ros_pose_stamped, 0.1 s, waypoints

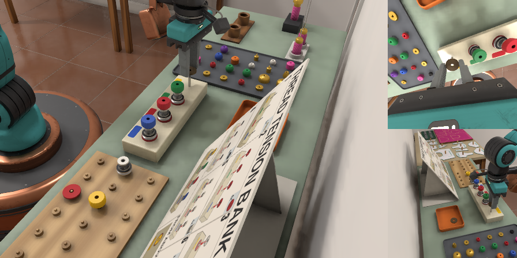R 596 271 89, -1 0 -100, 23 -97 0, 31. Camera 1079 -226 536, -50 54 -68, 72 70 2
pose: {position: {x: 0.5957, y: 0.2712, z: 0.0886}, orientation: {x: -0.993, y: -0.114, z: 0.002, w: 0.002}}
gripper: {position: 0.0308}

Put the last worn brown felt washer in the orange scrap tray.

pose: {position: {x: 0.5984, y: 0.2724, z: 0.1149}, orientation: {x: -0.994, y: -0.112, z: 0.000, w: 0.001}}
gripper: {position: 0.0249}
